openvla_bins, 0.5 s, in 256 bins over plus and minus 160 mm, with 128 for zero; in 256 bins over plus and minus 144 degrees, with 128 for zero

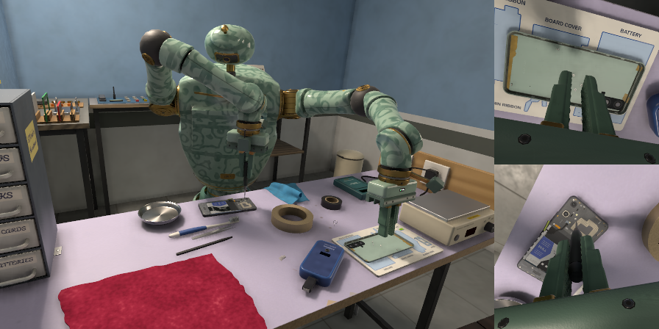R -3 25 868, -6 94 33, 96 14 -25, 11. L 326 154 698, -2 97 23, -88 9 -46, 12. Base. Camera 419, 5 -94 -34

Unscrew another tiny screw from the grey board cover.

127 128 129 125 180 146 0 128 128 128 128 128 128 28 128 128 128
